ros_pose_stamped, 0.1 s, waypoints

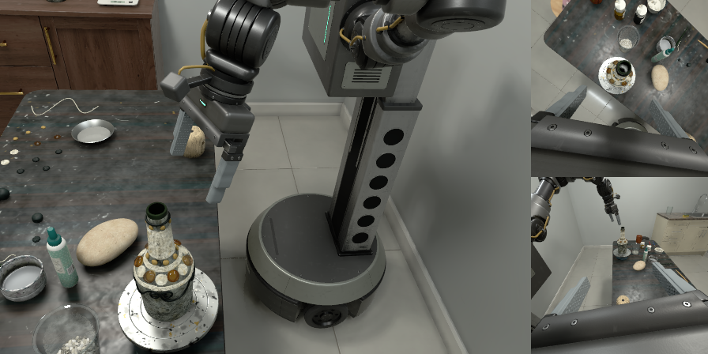R 446 -57 1168, 5 96 -28, 98 1 22, 110. L 452 600 1102, 31 15 -94, 44 -90 0, 110. Camera 439 1081 1505, -14 -75 -65, -99 12 7
right_pose: {position: {x: 0.4464, y: -0.0574, z: 1.1679}, orientation: {x: -0.512, y: -0.613, z: -0.481, w: 0.361}}
right_gripper: {position: 0.1100}
left_pose: {position: {x: 0.4520, y: 0.5999, z: 1.1018}, orientation: {x: -0.959, y: -0.224, z: -0.170, w: 0.039}}
left_gripper: {position: 0.1097}

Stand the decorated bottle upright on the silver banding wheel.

right_pose: {position: {x: 0.4467, y: -0.0574, z: 1.1680}, orientation: {x: -0.513, y: -0.612, z: -0.481, w: 0.361}}
left_pose: {position: {x: 0.4341, y: 0.5915, z: 1.1104}, orientation: {x: -0.960, y: -0.222, z: -0.165, w: 0.038}}
